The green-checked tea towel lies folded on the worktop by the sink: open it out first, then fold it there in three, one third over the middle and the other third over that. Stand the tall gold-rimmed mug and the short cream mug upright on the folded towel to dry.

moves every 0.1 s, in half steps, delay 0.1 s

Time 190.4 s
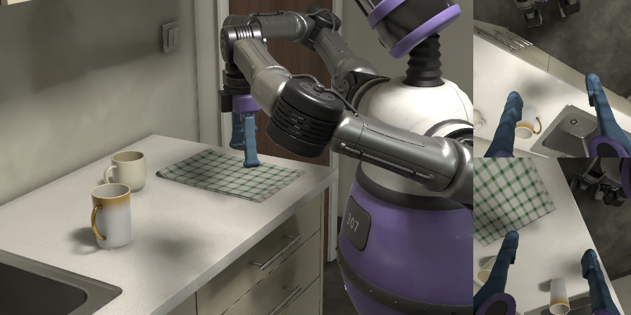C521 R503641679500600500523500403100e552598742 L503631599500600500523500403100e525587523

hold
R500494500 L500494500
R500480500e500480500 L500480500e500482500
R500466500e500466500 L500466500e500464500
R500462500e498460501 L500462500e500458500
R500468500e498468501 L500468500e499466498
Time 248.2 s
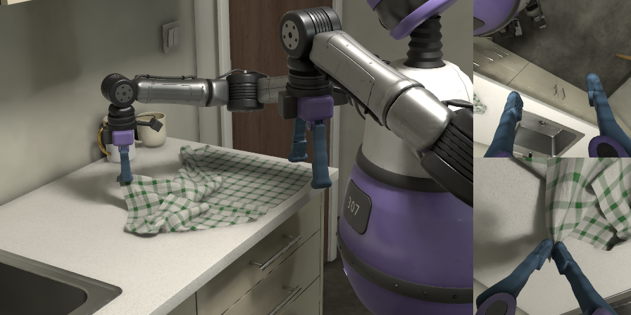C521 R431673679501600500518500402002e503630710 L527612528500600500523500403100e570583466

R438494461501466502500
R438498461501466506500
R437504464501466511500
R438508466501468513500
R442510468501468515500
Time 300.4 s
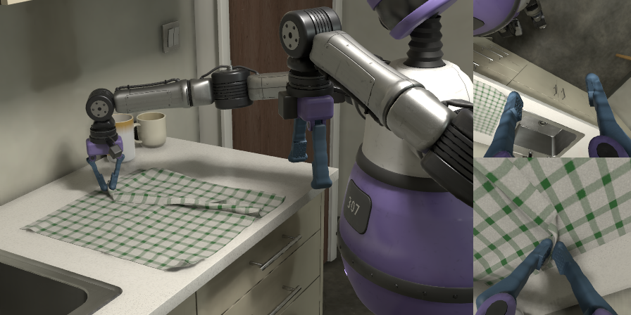C521 R417688701500600500403500478006e497625701 L527612528500600500523500403100e570583466

R500500500500500500526
hold
hold
hold
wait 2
R492500498499500503500
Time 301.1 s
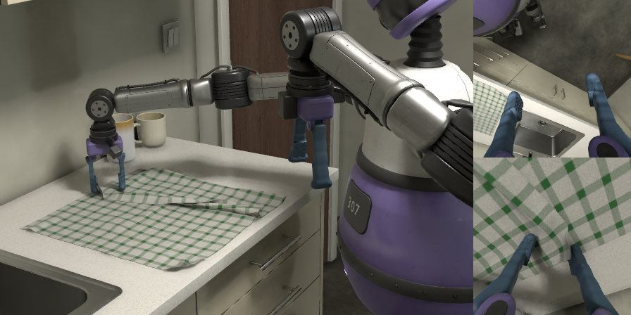C521 R417688701500600500403500478052e497625701 L527612528500600500523500403100e570583466

R475498491499500510500
R458496486497500520500
R447496486497500527500
R449490487496500525500
R462472489496500518500
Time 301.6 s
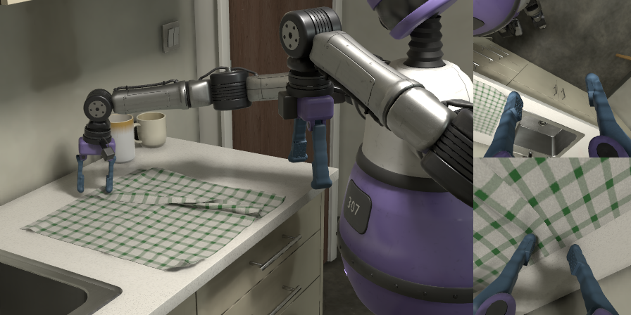C521 R408687698485599498404485478052e496625699 L527612528500600500523500403100e570583466

R476456493
R492454498498500501500
R502464499499500498500
R501482502
R500496500
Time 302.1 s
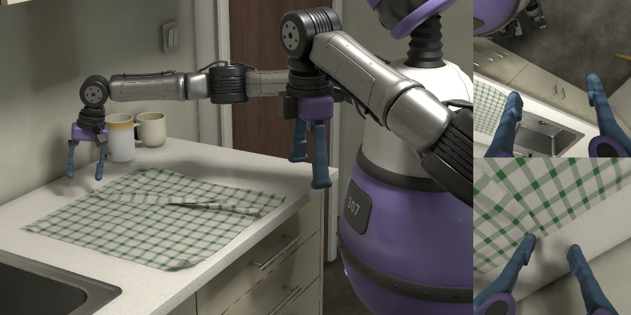C521 R404677697480598496405479478052e495621698 L527612528500600500523500403100e570583466

hold
hold
R530498493503488496484
R562496484503476494500e540500576
R586496478504468491500
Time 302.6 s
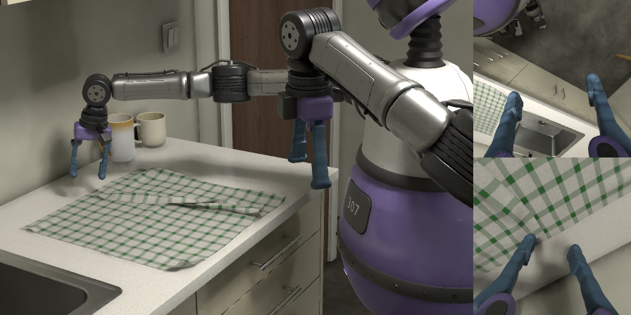C521 R408677695482598496406481472052e497622702 L527612528500600500523500403100e570583466

R601494472506464490500
R606494469505460488500
R606494469505460488500
R605494470505460488500
R605496470507460487500
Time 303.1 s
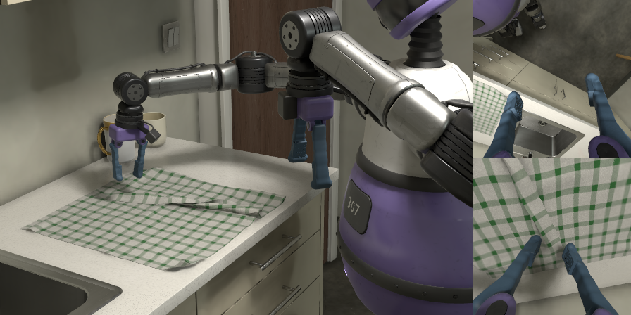C521 R435675687491600497420491441036e511621722 L527612528500600500523500403100e570583466

R605496472507460487500
R605498472505460488500e535486531
R605502472502458487500
R605506475498458488500
R605510475496458489500
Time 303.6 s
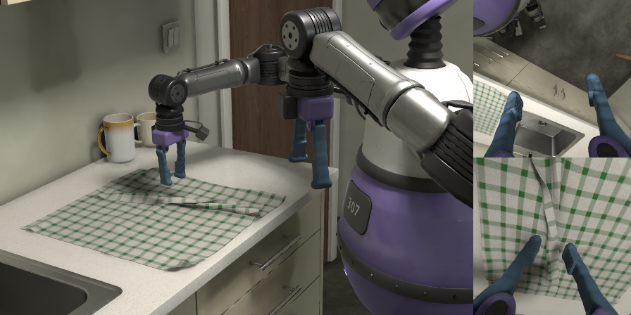C521 R463675680501600500448501415036e522618731 L527612528500600500523500403100e570584466

R605510475497458490500
R606512474498458488500
R605512475498458488500
R603512476496458489500
R598512476497460490500
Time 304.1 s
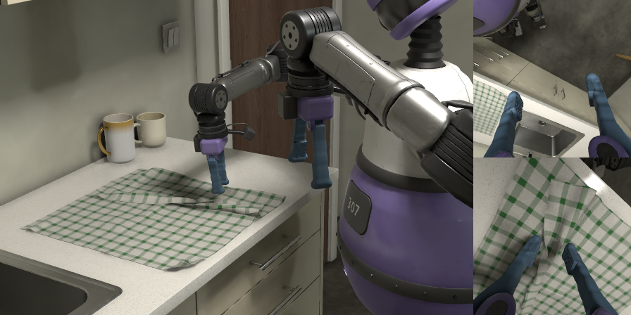C521 R491678673510600500485502401036e531617737 L527612528500600500523500403100e570584466

R584520479497466490500
R567528484498472492500
R541532491500484496500
R520534496499494498500
R508534498
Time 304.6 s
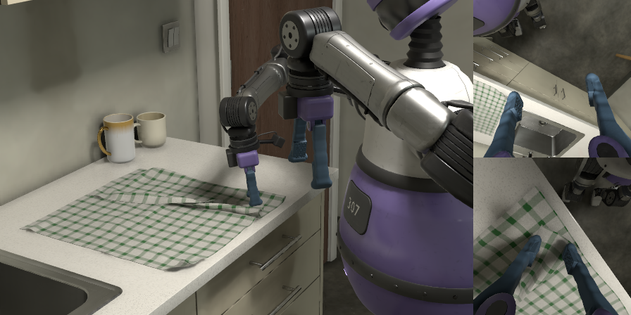C521 R509684669515599502509501400036e535618739 L527612528500600500523500403100e570584466

R502530499
R500518500
hold
hold
hold
R500508500502500499490
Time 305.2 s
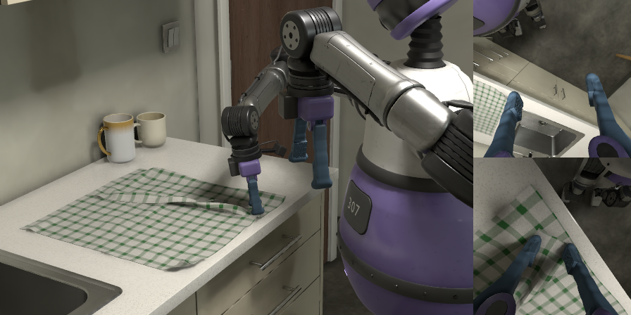C521 R509689668515599501509500400036e535619739 L527612528500600500523500403100e570584466

R500510500502500499490
R500510500502500499490
R499508503502500499490
R500508504502500499490
R500506504502502499492
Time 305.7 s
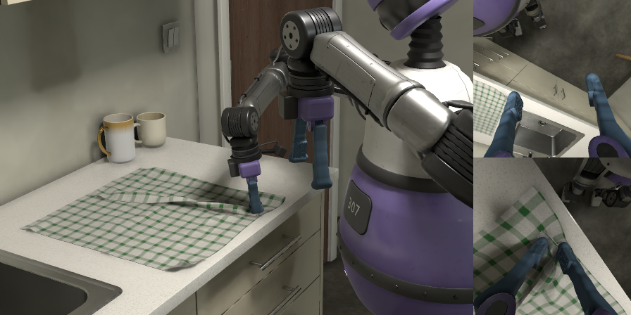C521 R509689668515599502510500400016e534620738 L528612528500600500523500403100e570584466

R499508503502502499492
R499506503500500500495
hold
hold
hold
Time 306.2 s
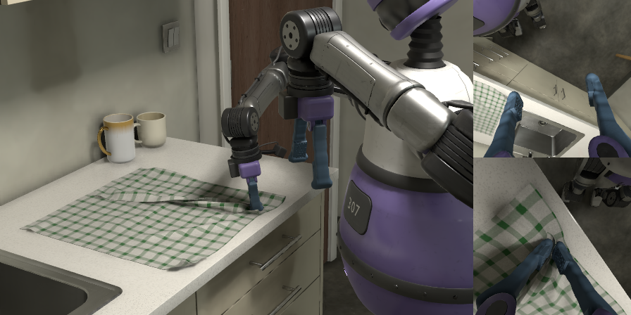C521 R509690668515599501510500400002e535619739 L527612528500600500523500403100e570584466

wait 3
R496484493501504497500
R493464483501506497500
R490454478501506497500e474490487
R492454477501506497500e474490487
R494470485e485496493
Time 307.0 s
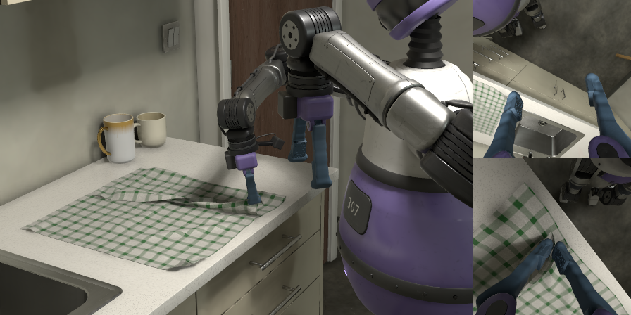C521 R508682665517599501506500400002e531619737 L527612528500600500523500403100e570583466

Re497504499
hold
hold
hold
hold
